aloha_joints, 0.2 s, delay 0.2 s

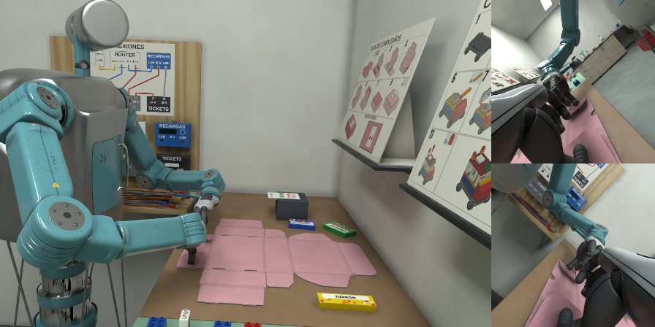R joints 45 45 -68 102 113 -38 -73, 384 -50 21, 1 47 -88, 0 88 47, 27, tips 16 17 107, 16 76 108, 6 44 74. L joints 21 28 -30 102 88 -66 -67, 384 50 20, -1 -46 -89, 0 89 -46, 27, tips 16 -17 107, 16 -76 107, 6 -44 74. Torso joints 290. Base. Camera 533 -1022 450, -2 98 -19, 100 3 4
[0.374, 0.486, -0.525, 1.776, 1.535, -1.152, -1.162, 0.29, 0.016, -0.017, 0.107, 0.016, -0.076, 0.107, 0.006, -0.044, 0.074, 0.783, 0.791, -1.182, 1.786, 1.970, -0.662, -1.282, 0.28, 0.016, 0.017, 0.107, 0.016, 0.076, 0.108, 0.006, 0.044, 0.074, 0.290, 0.000, 0.000, 0.000]

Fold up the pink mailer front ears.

[0.393, 0.610, -0.434, 1.849, 1.623, -1.224, -1.115, 0.30, 0.017, -0.017, 0.107, 0.016, -0.075, 0.107, 0.006, -0.043, 0.074, 0.817, 0.939, -1.110, 1.864, 2.023, -0.751, -1.246, 0.29, 0.016, 0.017, 0.107, 0.016, 0.076, 0.108, 0.006, 0.044, 0.075, 0.290, 0.000, 0.000, 0.000]
